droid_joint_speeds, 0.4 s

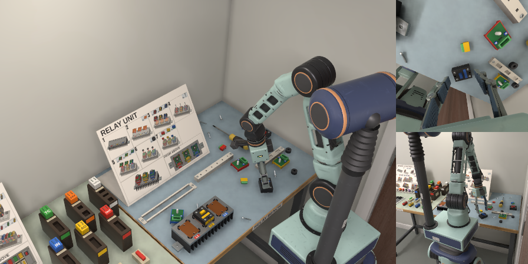R joints -11 18 -8 133 -15 39 -41, 331 -42 64, -14 -21 -97, 83 -56 0, 70. Torso joints 366. Base. Camera -496 985 1382, 58 -49 -65, -62 -78 4

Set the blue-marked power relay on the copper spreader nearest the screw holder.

[0.02, 0.18, -0.02, 0.04, -0.04, -0.23, 0.04, 0.49, 0.000, 0.000, 0.000, 0.000]
